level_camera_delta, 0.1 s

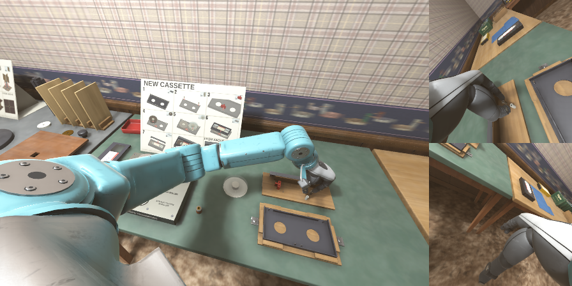R 396 510 -200, -9 99 -9, 69 13 71, 96, tips 15 -12 123, 21 106 124, 4 106 125. L 306 478 316, 0 100 1, -100 0 -8, 7, tips 15 -31 124, 15 -63 125, 6 -44 74. Base. Head 44 41. Camera 1275, 0 66 75, 100 0 0

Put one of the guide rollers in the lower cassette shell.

L500502499500500500503t500502500i499498500m500500500 B500500500 E499500
